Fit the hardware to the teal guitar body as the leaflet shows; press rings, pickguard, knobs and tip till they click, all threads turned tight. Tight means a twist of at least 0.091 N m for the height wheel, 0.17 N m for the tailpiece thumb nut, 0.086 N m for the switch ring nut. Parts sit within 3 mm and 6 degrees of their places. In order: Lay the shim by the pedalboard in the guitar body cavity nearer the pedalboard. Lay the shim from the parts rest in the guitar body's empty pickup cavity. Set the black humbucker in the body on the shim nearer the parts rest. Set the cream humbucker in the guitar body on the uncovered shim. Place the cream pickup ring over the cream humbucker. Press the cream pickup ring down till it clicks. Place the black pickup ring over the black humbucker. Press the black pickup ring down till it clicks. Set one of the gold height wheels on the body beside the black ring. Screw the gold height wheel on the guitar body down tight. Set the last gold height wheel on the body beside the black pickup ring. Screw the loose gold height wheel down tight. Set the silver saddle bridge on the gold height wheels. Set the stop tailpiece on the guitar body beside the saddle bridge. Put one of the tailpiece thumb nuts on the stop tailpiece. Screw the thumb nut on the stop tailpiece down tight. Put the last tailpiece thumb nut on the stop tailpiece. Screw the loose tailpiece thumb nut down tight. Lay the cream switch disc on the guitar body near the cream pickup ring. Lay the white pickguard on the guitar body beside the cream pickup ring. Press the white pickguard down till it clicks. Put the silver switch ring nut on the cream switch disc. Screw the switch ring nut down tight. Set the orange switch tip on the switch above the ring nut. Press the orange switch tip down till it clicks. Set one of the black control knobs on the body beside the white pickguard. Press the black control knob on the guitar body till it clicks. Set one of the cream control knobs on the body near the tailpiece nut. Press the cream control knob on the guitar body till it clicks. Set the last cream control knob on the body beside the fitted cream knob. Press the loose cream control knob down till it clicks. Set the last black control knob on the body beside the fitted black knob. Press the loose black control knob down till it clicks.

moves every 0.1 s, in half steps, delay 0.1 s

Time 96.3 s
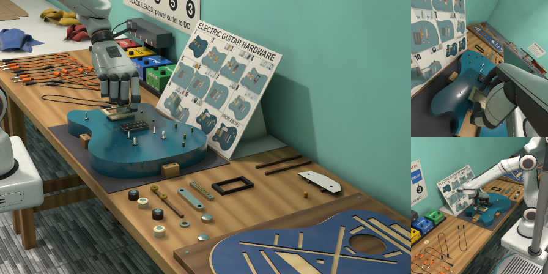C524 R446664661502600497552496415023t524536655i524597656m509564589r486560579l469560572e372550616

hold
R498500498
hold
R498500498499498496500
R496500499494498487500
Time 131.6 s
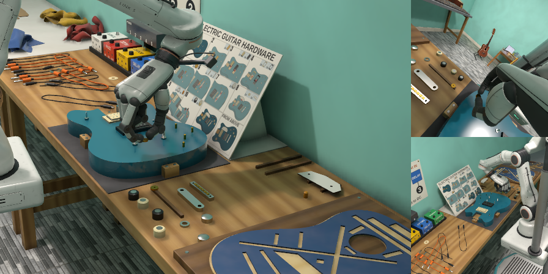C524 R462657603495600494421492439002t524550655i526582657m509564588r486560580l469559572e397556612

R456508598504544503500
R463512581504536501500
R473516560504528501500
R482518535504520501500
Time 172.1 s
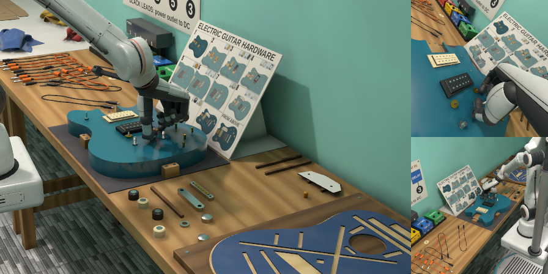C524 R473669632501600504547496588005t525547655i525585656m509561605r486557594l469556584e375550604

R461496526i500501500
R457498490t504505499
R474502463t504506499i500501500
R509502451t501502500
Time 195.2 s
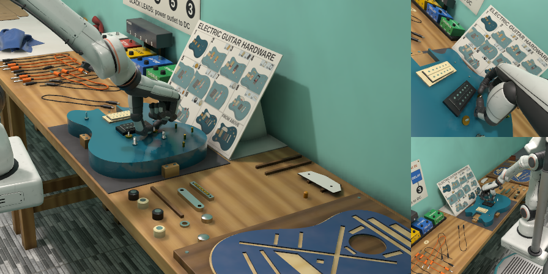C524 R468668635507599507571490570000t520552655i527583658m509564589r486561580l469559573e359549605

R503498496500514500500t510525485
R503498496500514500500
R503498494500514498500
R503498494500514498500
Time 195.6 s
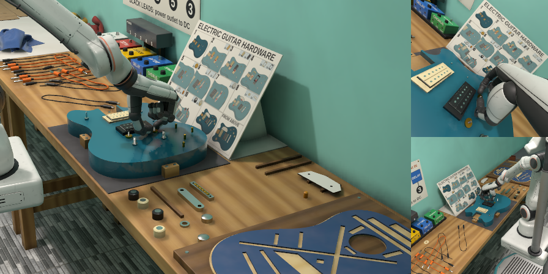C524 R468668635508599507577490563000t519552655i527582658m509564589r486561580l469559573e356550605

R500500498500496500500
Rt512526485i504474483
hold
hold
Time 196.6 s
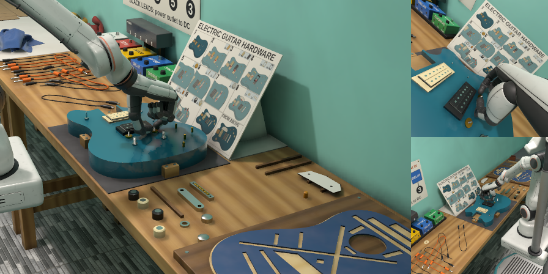C524 R468668635508600506575490566000t519551655i526583658m509564589r486561580l469559573e357550605

hold
hold
hold
Rt510521489i504480489
Rt504507497i501493497
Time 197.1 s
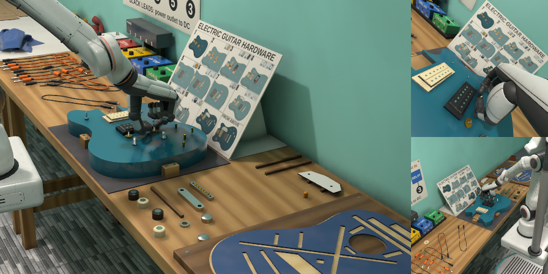C524 R468668635508600506574490566000t522551655i530581658m509564589r486561580l469559573e357550605

R498500502t498499500i497502500
Rt497498500
Rt499497500i499503500r501500500l499500500
Rt500496500i498505500m500499503r501499502l500499502
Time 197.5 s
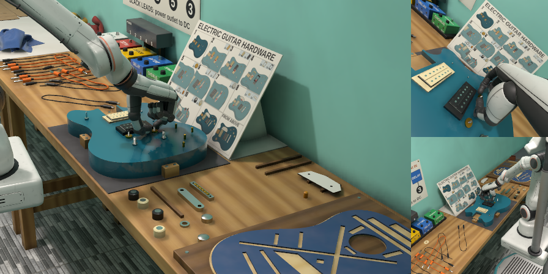C524 R468668635508600506575490566003t520550655i527584658m509564589r486561580l469559573e357550605

Rt502497500i498504499m500499508r500500505l499500504
Rt503498500i499502499m500497510r499498505l501497507
Ri500500499m500499510r500495506l501499504
Rm499500508r500497506l502497505
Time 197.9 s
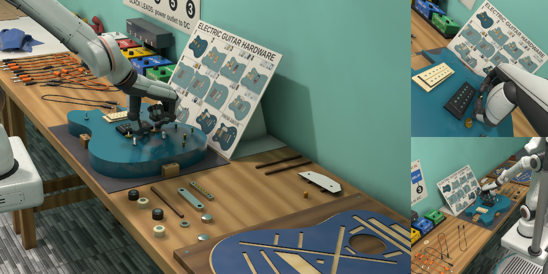C524 R468668635508600506575490566006t523546655i525587657m509561600r486558586l469557579e357550605

Rt501500500r500498505l502498504
Rm500501503l501498504
Rr500500503l500500503
hold
Rr500501502
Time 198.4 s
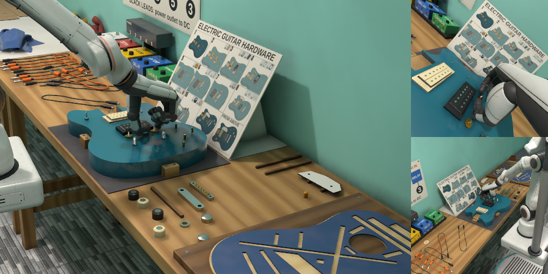C524 R468668635508600506575490566007t524546655i525587657m509562605r486556593l470555584e357550605

R500498500
R500490498500502500500
R500482498
R500476498502502500500
R500474498
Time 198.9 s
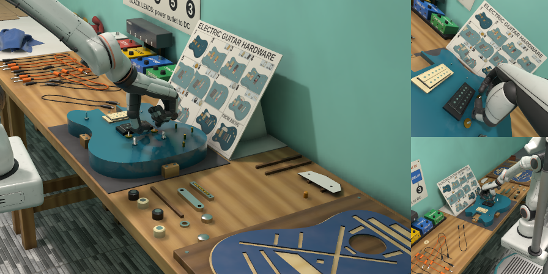C524 R468666635508599507575490565007t524546655i525587657m509562605r486557594l470555585e354550605

R502478498500508500500
R503486494500516500500
R506492487500526500500
R510492477500536500500
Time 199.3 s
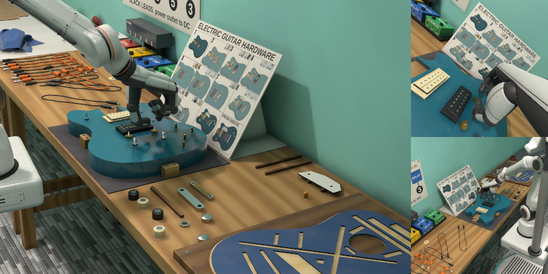C524 R468662634508599507581490558007t524546655i525587657m509562605r486557594l470555585e350550605

R510494475498538502500
R512496476498536500500
R512496478498532500500
R509498481498526500500
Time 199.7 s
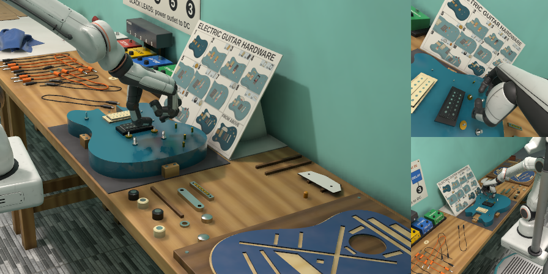C524 R471661629509600504594490534007t524546655i525587657m509562605r486557594l470555585e346551604

R509498483498522500500
R509498483498522500500
R509498485498520500500
R506500487498520500500
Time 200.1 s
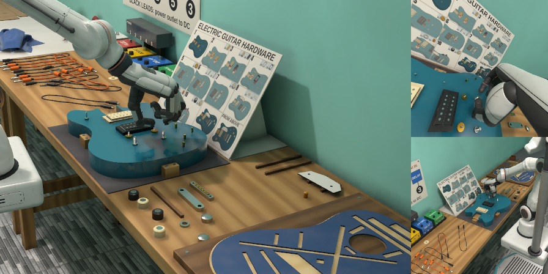C524 R473660626509600502598491517007t524546655i525587657m509562605r486557594l470555585e345551603

R507500485500520500500
R507498485500520500500
R509498483498522500500
R509500483498524500500
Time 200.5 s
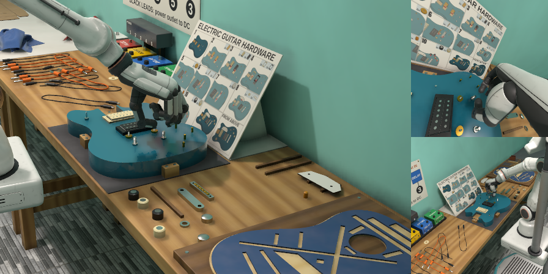C524 R474660623509600501600491503007t524546655i525587657m509562605r486557594l470555585e346551602

R510500479500528500500
R512498478500534500500
R515498470498546500500
R521500463498556500500
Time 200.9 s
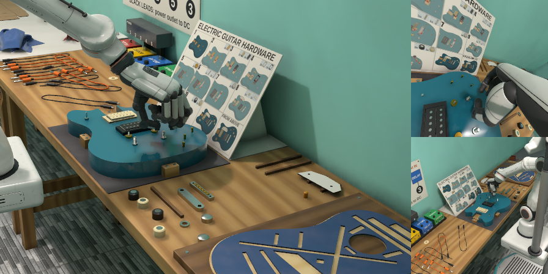C524 R477660618509600499598491480007t524546655i525587657m509562605r486557594l470555585e350550602

R526498458498566500500
R526500454498572500500
R526502454498576500500
R527504452498578502500
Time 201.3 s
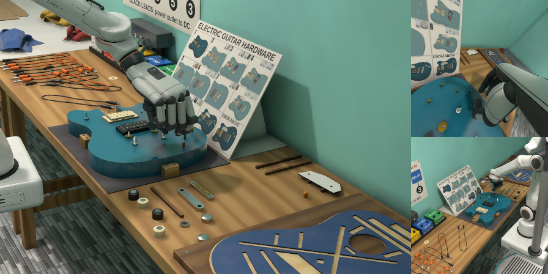C524 R482660609508600495576491436007t524546655i525587657m509562605r486557594l470555585e364549605

R527506452498578502500
R525506452498580502500
R525508452499578504500
R527510450499580504500
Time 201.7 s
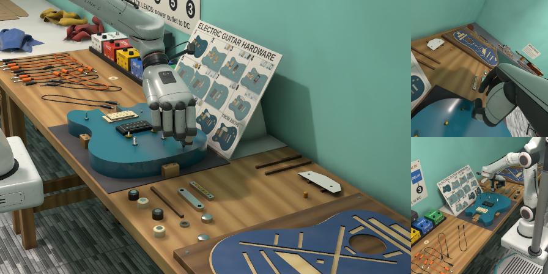C524 R488660598504600491529491405007t524546655i525587657m509562605r486557594l470555585e386552611

R527512450500578502500
R525514452500576502500
R525518450500578502500
R523524451500576502500
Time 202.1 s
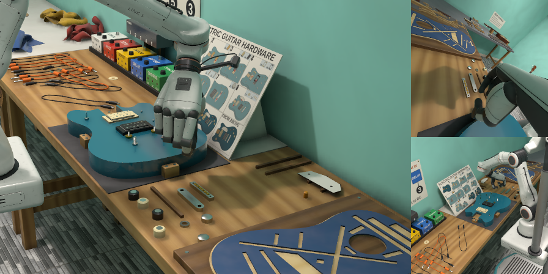C524 R494663588498600491471491405007t524546655i525587657m509562605r486557594l470555585e409562611

R520530455502572502500
R519536463502566500500
R513540474502554500500
R507540483502542500500
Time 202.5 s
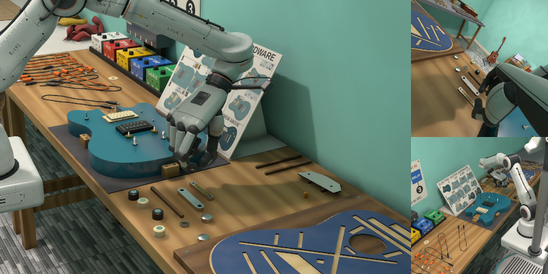C524 R499669579494600493428490432007t524546655i525587657m509562605r486557594l470555585e427576606

R501530492500528500500
R498520498500516500500
R498510500
hold
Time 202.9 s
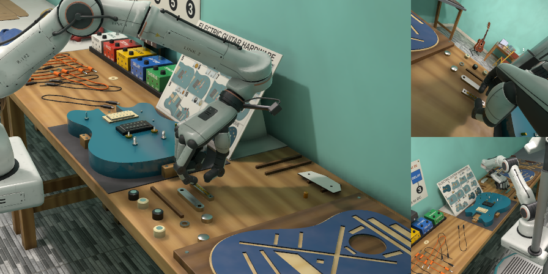C524 R499675577492599494416490447007t524546655i525587657m509562605r486557594l470555585e432581604

R498498500500500498500
hold
hold
hold
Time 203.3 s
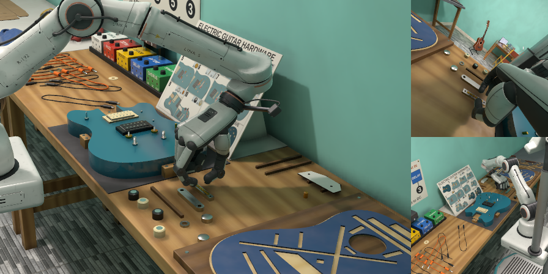C524 R499675577492600494416491447007t524546655i525587657m509562605r486557594l470555585e432581604

hold
R498498502
R498496502
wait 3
R498500500
R499504496
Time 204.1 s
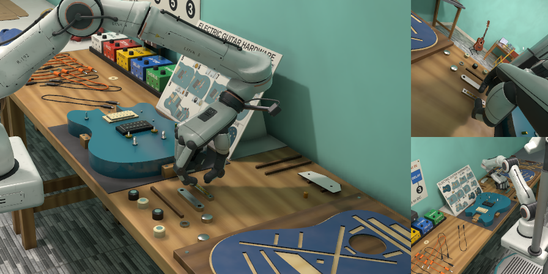C524 R499675577493600494416491447007t524546655i525587657m509562605r486557594l470555585e432581604

R499508494502498500500
R501508494
R501508496
R501508496
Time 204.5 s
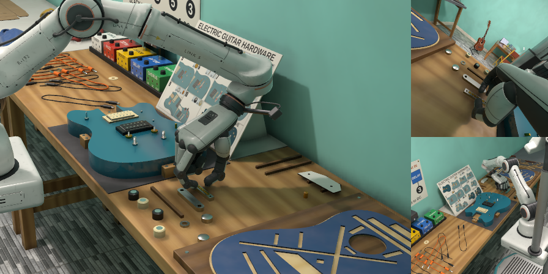C524 R500677576492600495417491446007t524546655i525587657m509562605r486557594l470555585e433582603

R501510496
R501508496
R500508498
R500508498
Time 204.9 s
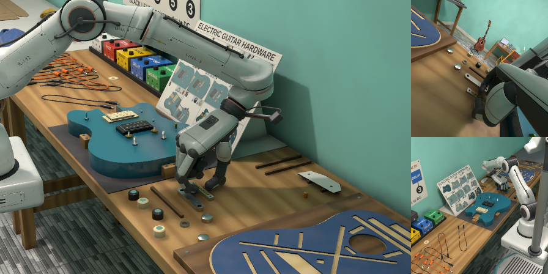C524 R500680575492600495416491446007t524546655i525587657m509562605r486557594l470555585e434583603

R498510500
R498498500
hold
Ri499501501
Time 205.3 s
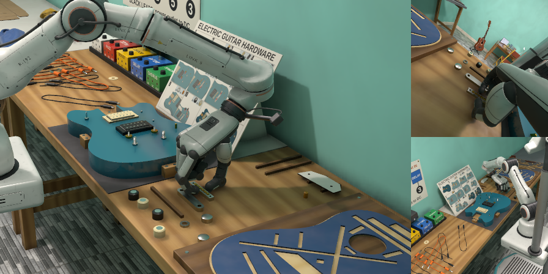C524 R501680575492600495417491446006t524546655i525587657m509562605r486557594l470555585e434583603

hold
hold
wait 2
R498496500i500500499
R498494500t500503499i500497499
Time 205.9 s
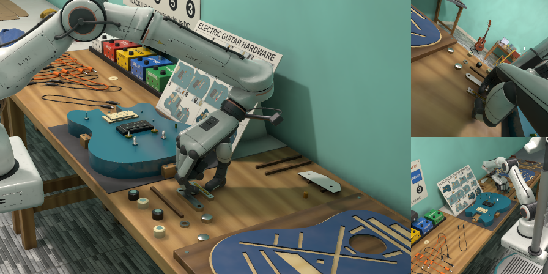C524 R500680575492600495417491446007t524546655i525587657m509562605r486557594l470555585e434583603

Rt501505500i501495500
R500496500
Rt500503500i500495500
Rt500503500i501495500
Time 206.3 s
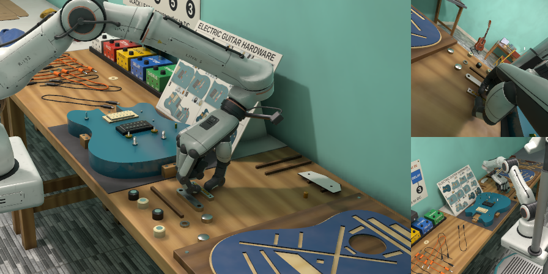C524 R501679575492600495417491446000t525551655i526582657m509562605r486557594l470555585e434583603

Rt500503500i501495500
Rt500499500i500499500
Rt500503497i500496497m500500499r499500499l501500499
Rt501508495i501492495m500499495r500500496l501501496
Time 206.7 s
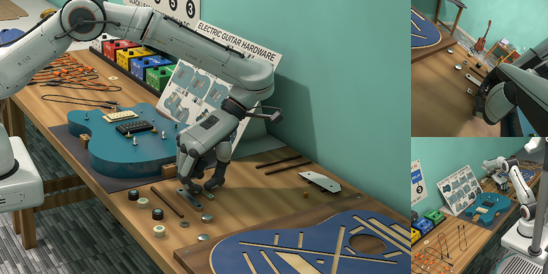C524 R501679575492600495417491446000t524551655i526580657m509562605r486557593l470555584e434583603

Rt501511494i502490494r500500496
Rm500500495r500500496l501501496
Rt501512494i502489494m500500495r500500496l501501496
Rr500500496
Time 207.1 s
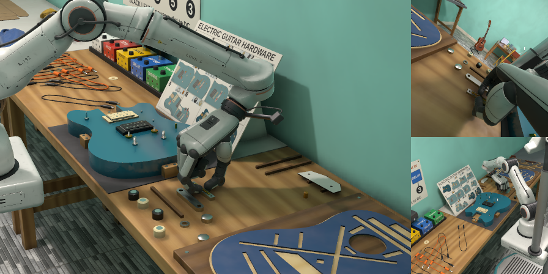C524 R501679575492600495417491446000t524551655i526580657m509562598r486557588l470557579e434583603

Rm500500496r500501496l500501497
Rm500500496r500501496l500501497
hold
R498492502t502512494m500501496r499501497l500501497
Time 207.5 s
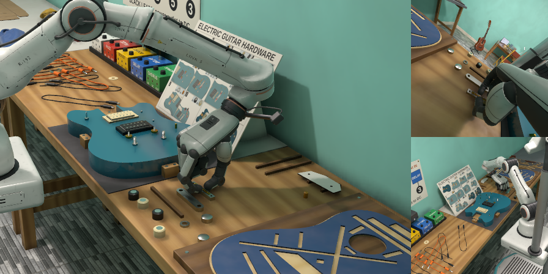C524 R501679575492600495417491446000t524551655i526580657m509562593r487558583l470558575e434583603

R498486502
R498480500m500501497r499502498l500501498
R498476500498498500500
R498472500498488500500
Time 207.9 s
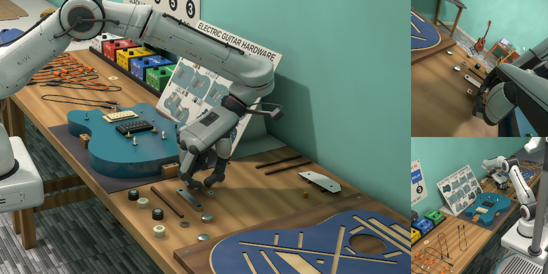C524 R501675575492600495417491445000t524551655i526580657m510563589r486559580l469559573e433582603

R495468503500476500500m500501500r500502499
R490458508500458500500
R487452514500440500500
R482454523498430500500
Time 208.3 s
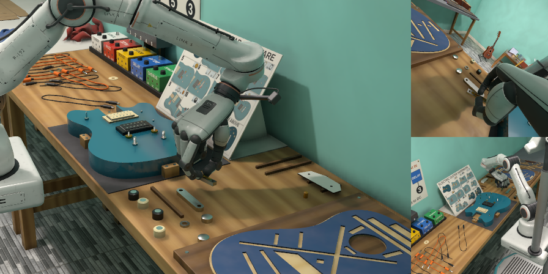C524 R499668577494600493437491423000t524551655i526580657m509564589r486561580l469559572e423572607

R479460527498428500500
R476468530498426500500
R474474532500424500500
R472482532500426500500
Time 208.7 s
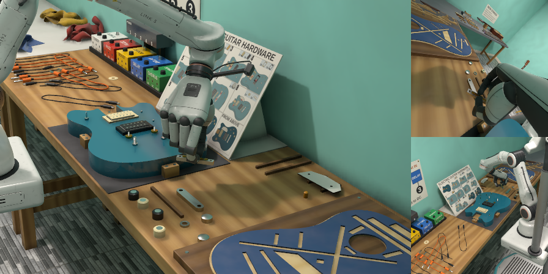C524 R495661583499600491488491401000t524551655i526580657m509564589r486561580l469559572e402558610

R472484532500426498500
R472486532500424498500
R472488532500426498500
R474490530500426500500
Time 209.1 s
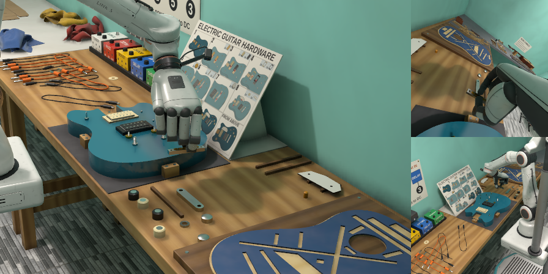C524 R490659590504600492543491410000t524551655i526580657m509564589r486561580l469559572e378551607

R475490528500428500500
R475492528502430498500
R475494526502432498500
R480494523502440498500
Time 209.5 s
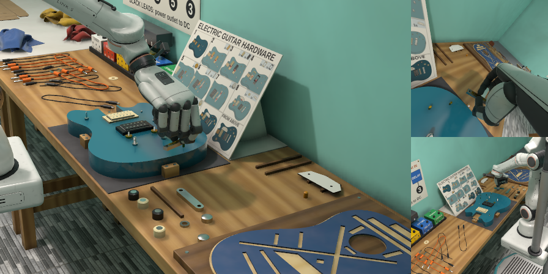C524 R485658597507600494583491445000t524551655i526580657m509564589r486561580l469559572e359549604

R482494519502448498500
R487496516502458500500
R490496512502466500500
R492498511502472500500
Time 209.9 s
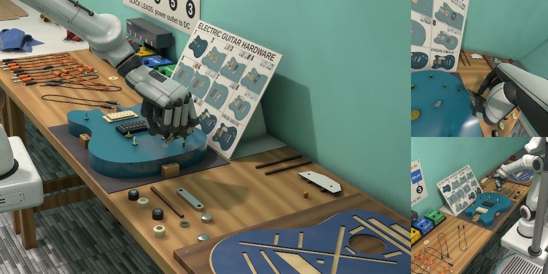C524 R481658601508600497596491475000t524551655i526580657m509564589r486561580l469559572e351550605

R493496507502478498500
R497498504502486498500
hold
hold
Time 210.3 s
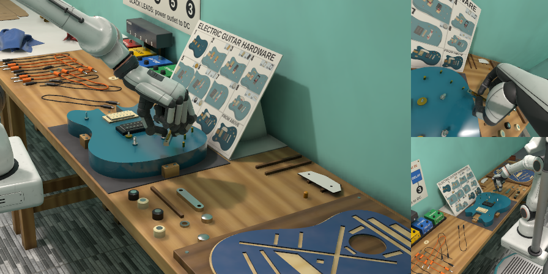C524 R481657602510600498599490486000t524551655i526580657m509564589r486561580l469559572e349551606

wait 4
R500500500
hold
hold
hold
R497500504500490502500
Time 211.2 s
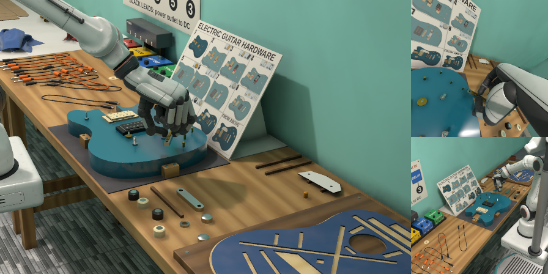C524 R481657602510600499599490486000t524551655i526580657m509564589r486561580l469559572e349550606

R495498507500482502500
R493498507500478500500
R492498509502478500500
R492498509502480500500
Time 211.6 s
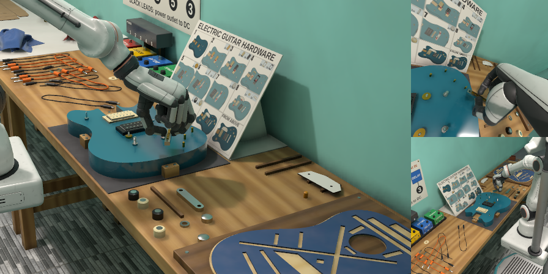C524 R480657603509600499600491499000t524551655i526580657m509564589r486561580l469559572e349551606

R494498509500478500500
R492498511500474500500
R490498512502472500500
R490498512502468500500
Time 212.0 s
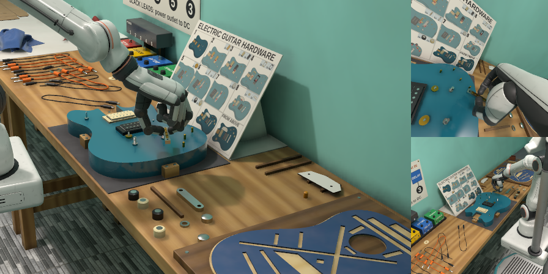C524 R478657606508600501598491516000t524551655i526580657m509564589r486561580l469559572e349550607

R489500514502464500500
R487500516500458500500
R484500520500450498500
R482500523502440500500
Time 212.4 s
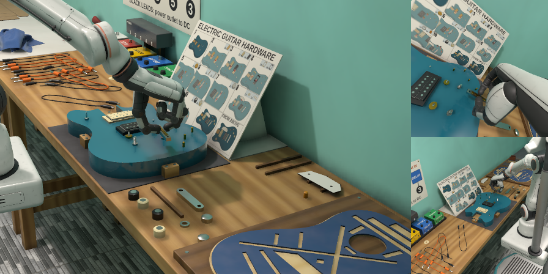C524 R475657609508600503590491543000t524551655i526580657m509564589r486561580l469559572e353550607

R479502529502432502500
R476502530502428502500
R476502532502424502500
R476504532502424502500
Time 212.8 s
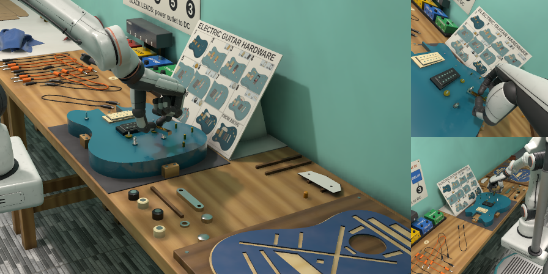C524 R471657616506600507557491582000t524551655i526580657m509564589r486561580l469559572e366549605

R474506534501424504500
R473506536501422504500
R473508536501424504500
R474510532499428504500
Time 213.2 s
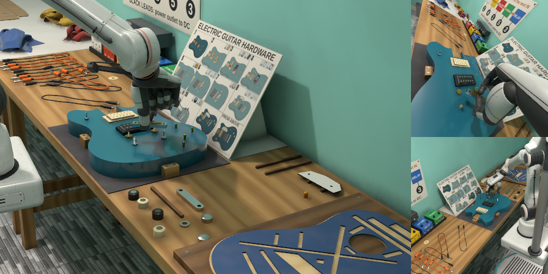C524 R465658624502600509503491600000t524551655i526580657m509564589r486561580l469559572e380551602

R476512530499432504500
R484514524499444504500
R487516514499456504500
R493512507499470504500
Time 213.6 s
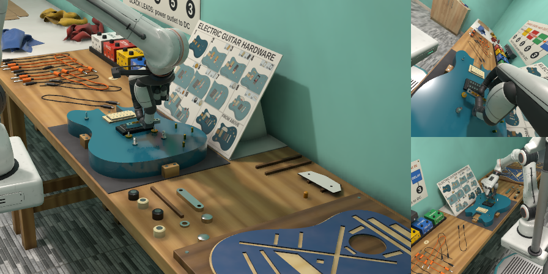C524 R461660630498600509459491591000t524551655i526580657m509564589r486561580l469559572e391553603

R496508501499482504500
R496504499500492502500
hold
hold
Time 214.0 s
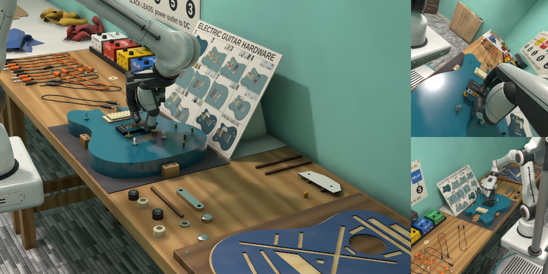C524 R460662630495600508448491585000t524551655i526580657m509564589r486561580l469559572e393554603

hold
R500502500494504499500
R500504502488506498500
R497502504490504498500
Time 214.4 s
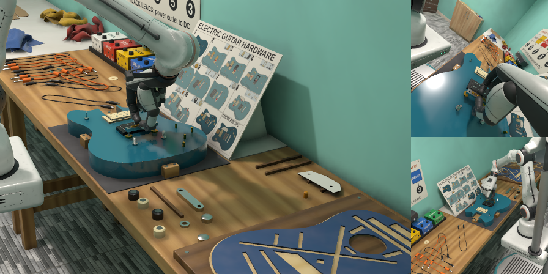C524 R460663630496600504451494587000t524551655i526580657m509564589r486561580l469559572e393554604

R498502502
R498506500
R498508498
hold
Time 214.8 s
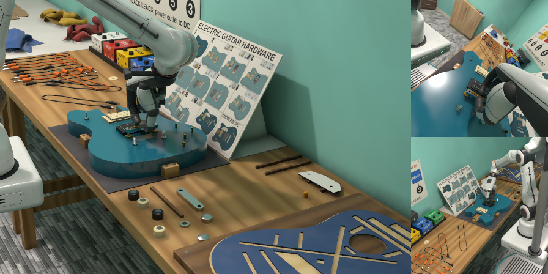C524 R460664630496600502451496587000t524551655i526580657m509564589r486561580l469559572e392554604

hold
hold
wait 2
R500504500
R500508500
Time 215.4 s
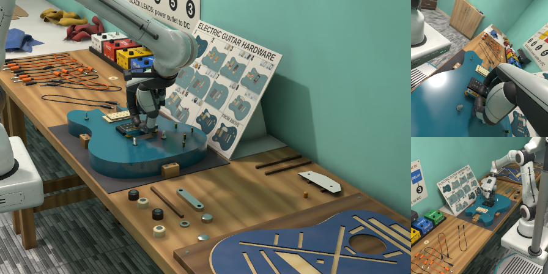C524 R460665630496600502451496587000t524551655i526580657m509564589r486561580l469559572e393554604

R498508500
R498506500
R498506500t503513494i502490495
R498498500
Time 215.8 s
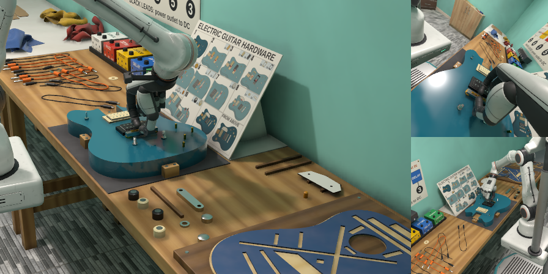C524 R460666630496600502451496587000t524551655i526580656m509564589r486561580l469559572e393554604

hold
hold
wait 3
R500500500t502511495i501491496
Rt501504498i501496498
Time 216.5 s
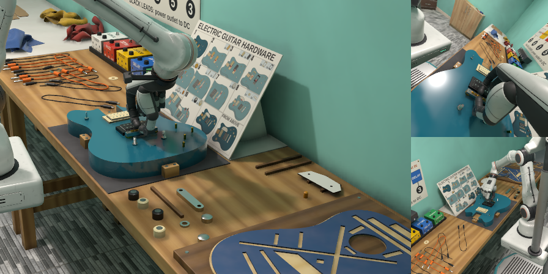C524 R460666630496600502451496587000t525552655i526580657m509564589r486561580l469559572e393554604

Rt500499500i500501500
hold
Rt500498500i500502500
Rt500497500i500503500
Rt500497500i499504500m500499505r500499502l501498503
Rm500499508r500495505l501496504
